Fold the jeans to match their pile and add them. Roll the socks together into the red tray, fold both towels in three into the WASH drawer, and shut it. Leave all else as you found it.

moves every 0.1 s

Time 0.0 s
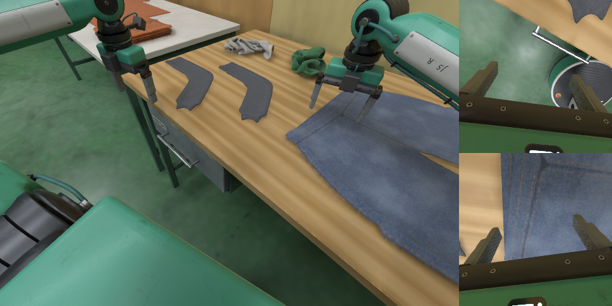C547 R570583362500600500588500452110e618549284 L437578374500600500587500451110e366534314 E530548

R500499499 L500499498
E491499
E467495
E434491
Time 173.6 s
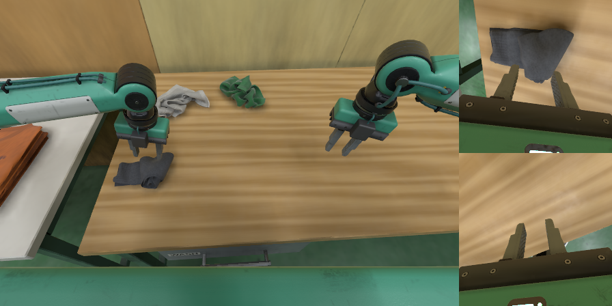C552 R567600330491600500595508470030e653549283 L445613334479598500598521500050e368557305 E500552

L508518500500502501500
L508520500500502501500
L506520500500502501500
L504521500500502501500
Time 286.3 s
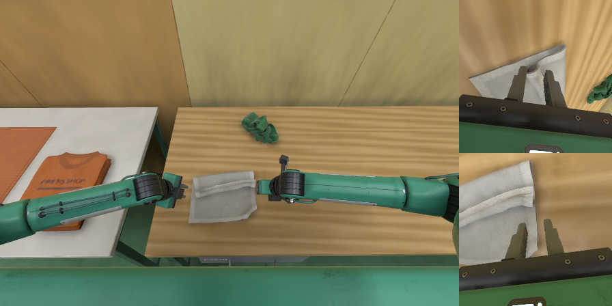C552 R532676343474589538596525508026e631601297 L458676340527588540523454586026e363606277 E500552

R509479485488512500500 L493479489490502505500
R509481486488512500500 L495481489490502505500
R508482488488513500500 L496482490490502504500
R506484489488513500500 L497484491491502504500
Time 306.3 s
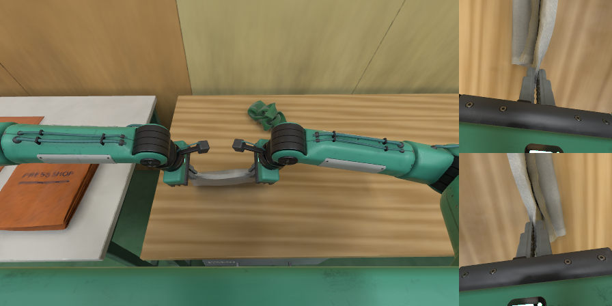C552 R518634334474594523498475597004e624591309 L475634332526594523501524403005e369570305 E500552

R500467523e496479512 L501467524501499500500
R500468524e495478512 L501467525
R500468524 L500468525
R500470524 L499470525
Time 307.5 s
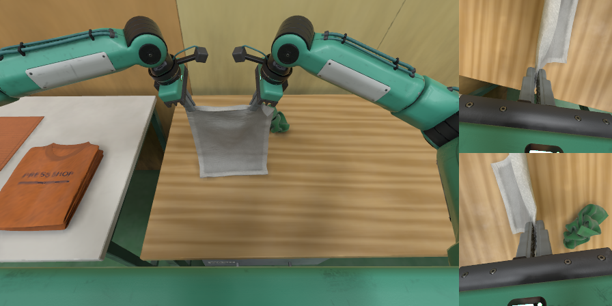C552 R517597367474594523498475597004e615570321 L474597366525594524501524403005e377551312 E500552

R500473529501501500500 L500472530502500500500
R501473530502501500500 L500473530
R500473529503500500500 L500474529502500500500
R501475527 L500476527e515489509
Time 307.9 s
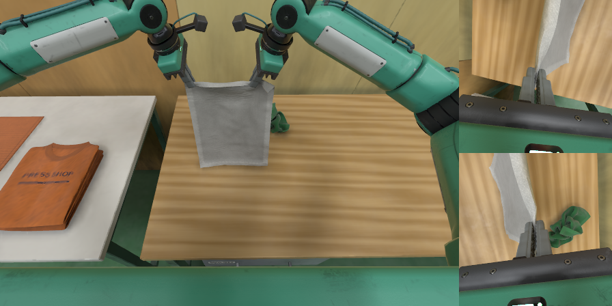C552 R517585381474593525498474596004e610564325 L474585381525593525501526403005e382547316 E500552

R500479525 L500479525502500500500e514489508
R501483521502501500500 L499482520
R500487515 L500487514502499500500
R500492507 L500492507
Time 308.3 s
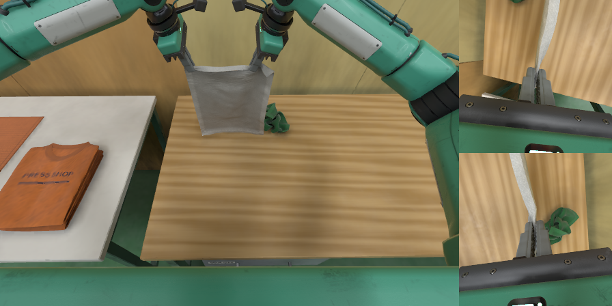C552 R517579390474593527499472596004e605559327 L474579389525593527502528404005e386543318 E500552

R500496501 L500496502501500500500
hold
hold
hold
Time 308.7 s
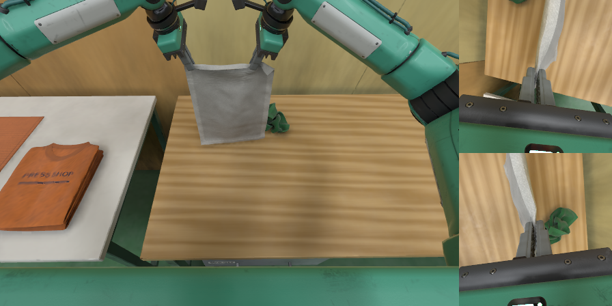C552 R517578390474593527499472596004e605559328 L474578389525593527501528404005e387543318 E500552

hold
hold
hold
R496499505 L496499504
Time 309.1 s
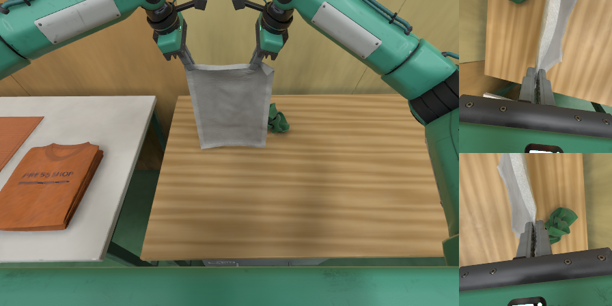C552 R517578390474593527499472596004e605559328 L474578389525593527501528404005e387543318 E500552

R492500511501500500500 L491500511
R487502518502500500500 L486502518501500500500
R485504521 L485505520502500500500
R487511516502500500500 L488511516503500500500
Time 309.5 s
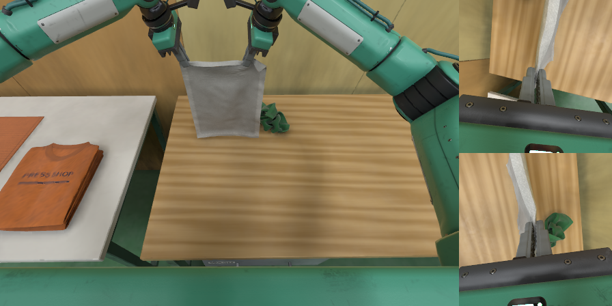C552 R511580398474592528499471596004e598559330 L468580397526592529501529404005e387545318 E500552

R492518509503500500500 L492518509
R498524501e501512499 L496524501
R501526495e504513498 L500526495e498511500
R501522487e506513497 L501522488501500500500
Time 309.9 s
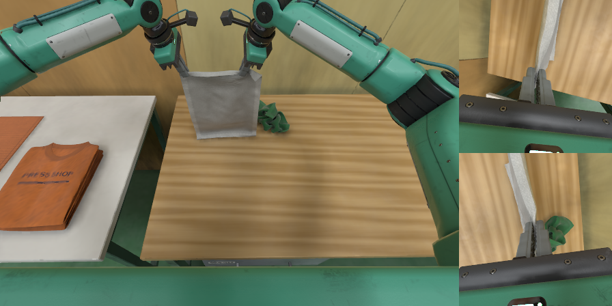C552 R510589399474592530499469595004e598563330 L467589398526592530501530405005e385549318 E500552

R501518480e510512495 L500516480
R500511474 L500511473
R500507471 L500508471
R500507470 L501507471
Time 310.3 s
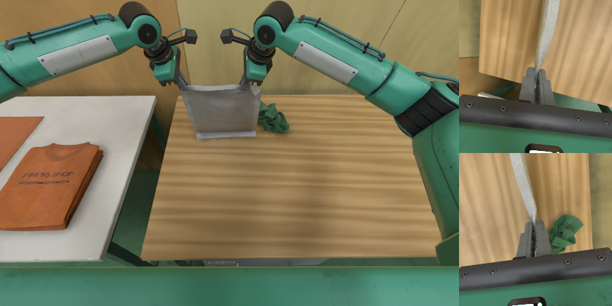C552 R510595388474592530499468595004e603567328 L467595387526592531501531405005e379552314 E500552

R501510472 L501510472
R501513474 L501513473
R500516474 L501515474
R500517475 L500517475
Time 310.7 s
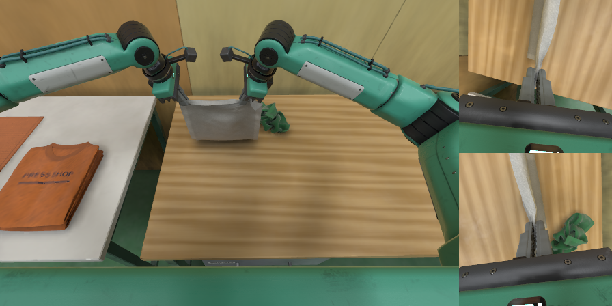C552 R510601377474592530499468595004e608571325 L467601376526592531501531405005e374555310 E500552

R500518476 L500518477e493505494
R501519477 L501519477
R501519478 L501519478
R501520478 L501520477
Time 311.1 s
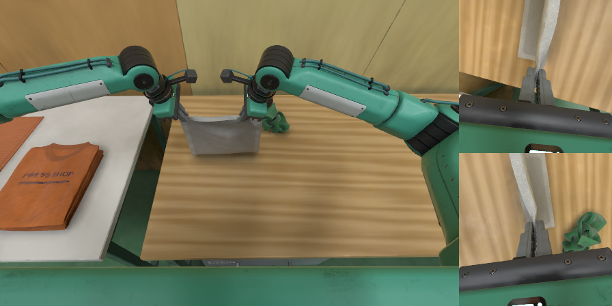C552 R510610368474592530499468595004e611576323 L467610367526592530501531405005e371557307 E500552

R500520478 L500519478
R500520477 L500520477
R500519477e506509494 L500519477
R501518477 L501519477
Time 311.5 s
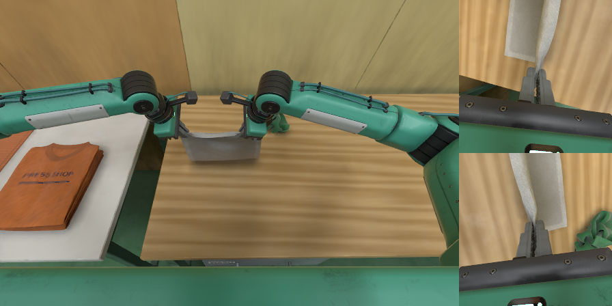C552 R510618359474592530499468595004e614581320 L467618358526592530501531405005e368561304 E500552

R501519477 L501519477
R501519477 L501519477
R500519477 L500518477
R500519477 L500519477
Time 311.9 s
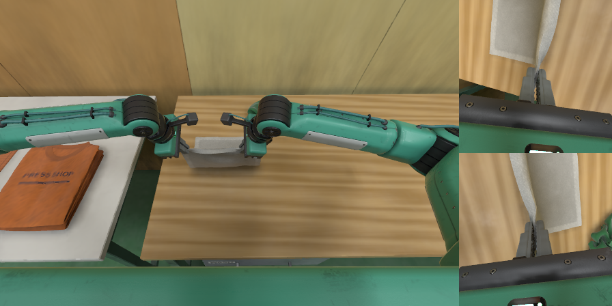C552 R510627350474592530499468595004e616586317 L467627349526592530502531405005e366566302 E500552

R500519477 L500519477e498508496
R500520477 L501520478
R501520478 L501520478
R501520478 L501520478
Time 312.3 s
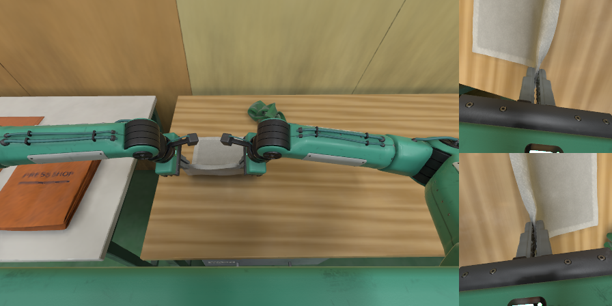C552 R511635341474592530499468595004e617591314 L468635340526592530502531405005e365570300 E500552

R500519478 L500519478
R500520478 L500520477500500501500
R501521478 L500520478
R501520479 L501521479
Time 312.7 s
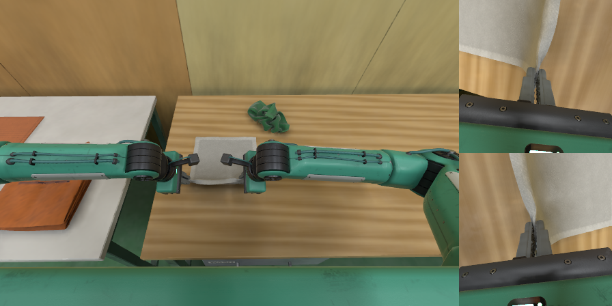C552 R511644332474592530499468595004e618597311 L468644331525592530501531405005e364575298 E500552

R501521479 L500521479
R500521479 L500521479
R500521479e500511493 L500521479
R500521479 L500522479
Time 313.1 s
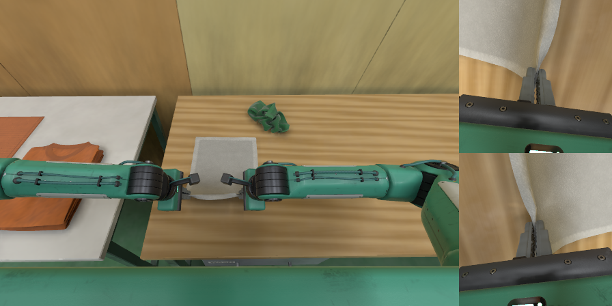C552 R511652325474592530499469595004e618603307 L468652324525592530501531405005e364582295 E500552

R501521480 L500521480e501512496
R501520482 L501519481
R501518483 L501518483
R500514486500500500500 L500515486
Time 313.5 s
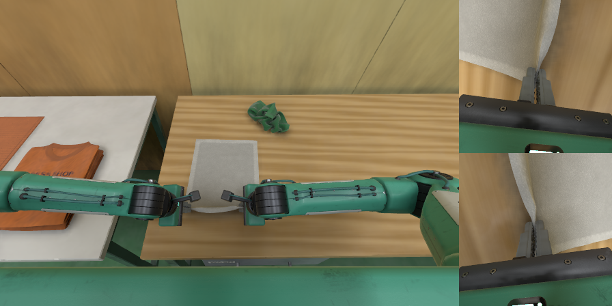C552 R511661317474592530499469595004e618608303 L468661316525592530502531405005e364587293 E500552

R500511489 L500511490
L500505494
R501502498
hold
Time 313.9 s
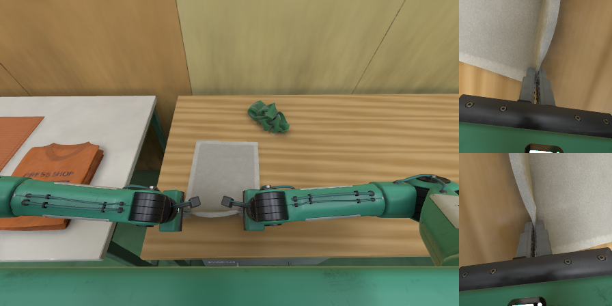C552 R511664315474592530499469595004e618610302 L468664314525592530502531405005e364590292 E500552

hold
R500494502497500500500 L501495503497500500500
R500490506493500500500 L501490506493500500500
R501486510489500500500 L501485510490500500500
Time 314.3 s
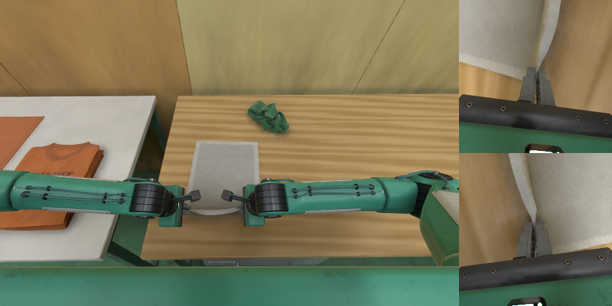C552 R511661317474594524499475597004e618608304 L468661316525594524502525403005e365587294 E500552

R501484512487500500500 L500484512487500500500
R501484514485500500500 L501485514485500500500
R501487515484500500500 L501487516484500500500
R501489516483501500500 L501489517483500500500
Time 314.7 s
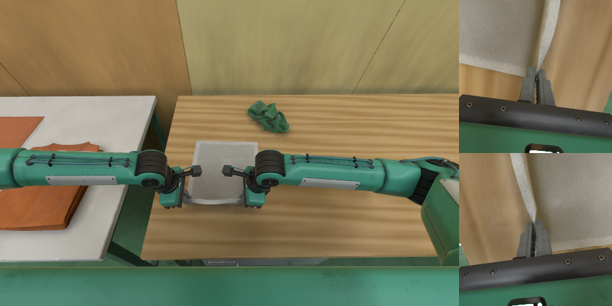C552 R511656323474597503498497600004e618602308 L468656322526597503501503400005e366580299 E500552

R501491517483501500500 L501491517483500500500e511487516
R501493517483500500500 L501492518483499500500
R501494518484500500500 L501493519483499500500
R501495517484500500500 L501495519484500500500
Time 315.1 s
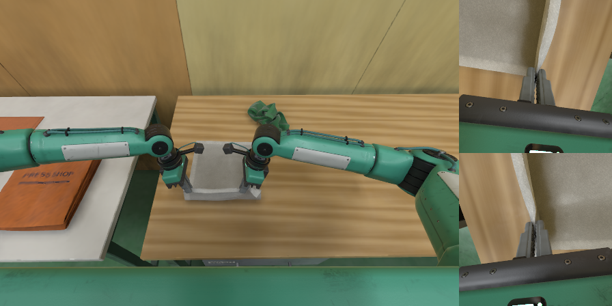C552 R511653330475594479499521598004e614599312 L468653330526594480502478402004e371576305 E500552

R501495517484500500500 L501495519484500499500
R501497518485500500500 L501497519485500500500
R501500518485500500500 L501500519485500500500
R501502518486500500500 L501503519486500500500
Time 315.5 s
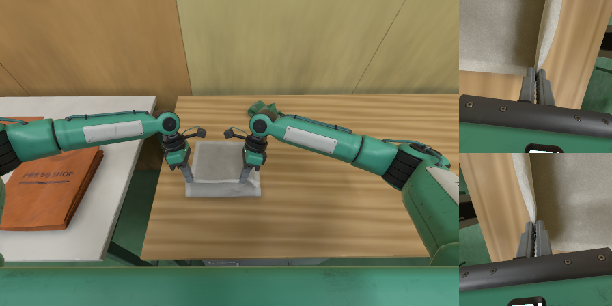C552 R511653338475587458499543590004e608599316 L469653339526587459501457410004e378578311 E500552

R502505517487500500500 L501505518487499500500
R502507517487500500500e478502510 L501506518487500500500e527509516
R501508517486500500500 L501507518487500500500e529509516
R501509517487500500500 L501509518488500500500
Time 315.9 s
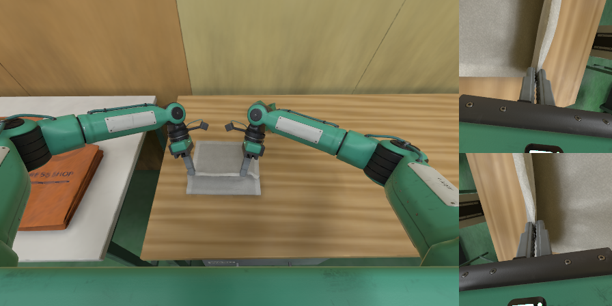C552 R512656346475577442498560580004e599600319 L469656347527578443501441420004e388582317 E500552

R501511516489500499500 L501511516489500500500
R502512513491500499500 L501512513490500500500
R501512510493500500500 L500512510492500500500
R501511507494500500500 L500510508494500501500
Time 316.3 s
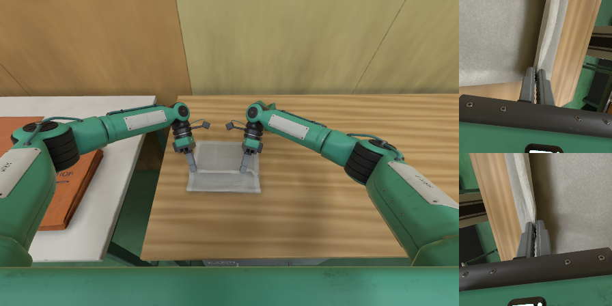C552 R512661352475569433499569572004e589602321 L469661353527569433501430429004e400588320 E500552

R500508505496500500500 L500507505496500501500
L501503502
R501500500
hold
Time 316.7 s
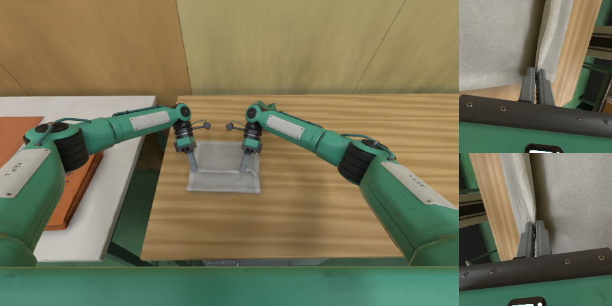C552 R512663353475568431499571570004e585603322 L469663354527567431501428430004e404590322 E500552

L500499499
R500499499499500500500
hold
hold
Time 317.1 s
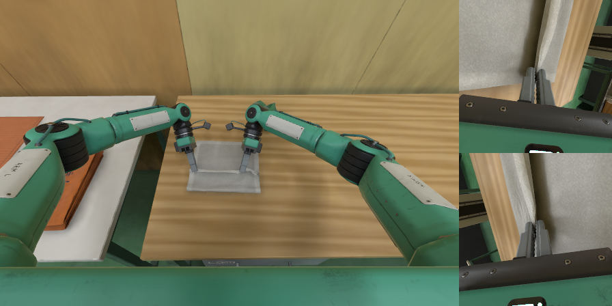C552 R512663353475567430499572570004e585603322 L469663354527567431501428430004e404590322 E500552

L500499499
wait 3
R501498498500500500515 L500498498500500500515
R501496497 L500497497
hold
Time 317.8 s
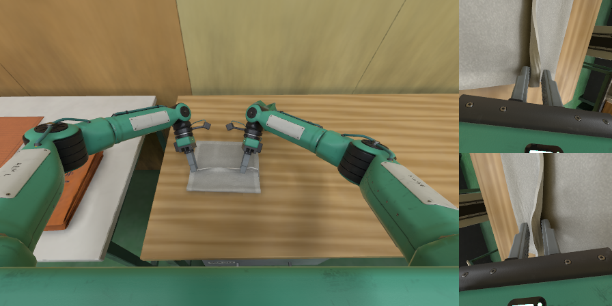C552 R512662353475567430499572570019e586603322 L469662354527567431501428430019e403589321 E500552

hold
R500499499 L500498499
hold
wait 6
R501499507502500500500 L501499507501500500500
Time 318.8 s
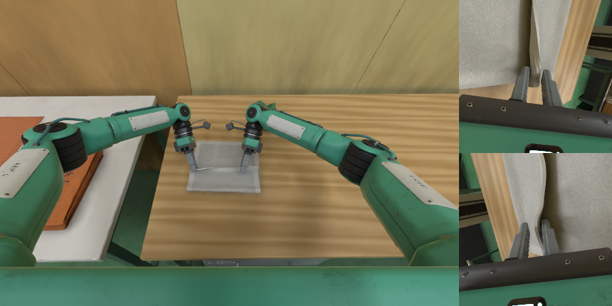C552 R512662353475567430499572570019e586603322 L469662354527567431501428430019e403589321 E500552

R501499516504500500500 L501498516503500500500
R501497525506500500500 L502497525506500500500
R501495528508500500500 L501495528509500500500e515491509
R501489527513500500500e497483509 L501489526513500500500
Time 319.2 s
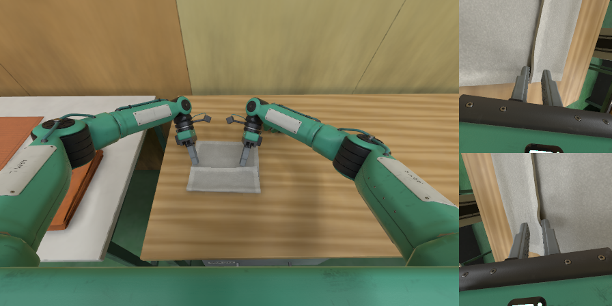C552 R512661362475572436499566575019e581599324 L469661363527572436501434425019e408587324 E500552

R501484522516500500500 L500484522516500500500
R501479520518500500500 L500480519518500500500
R501480519518500500500 L501480519518500500500
R505482522519500500500 L500482522518500500500
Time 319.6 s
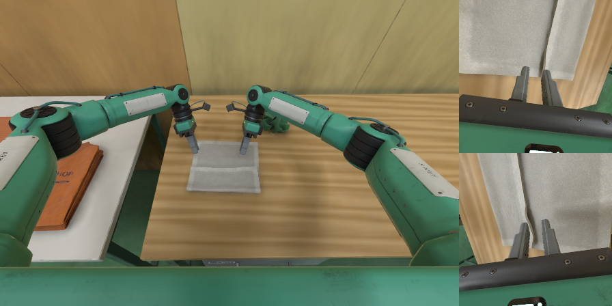C552 R512654372475586455499546589019e587592326 L469654373527586456501454411019e402579324 E500552

R510485523518500500500 L500485523518500500500
R517487523517500500500 L500487523517500500500
R521489523516500500500 L500488523517500500500
R523491521515500500500 L499491521515500501500e497491500
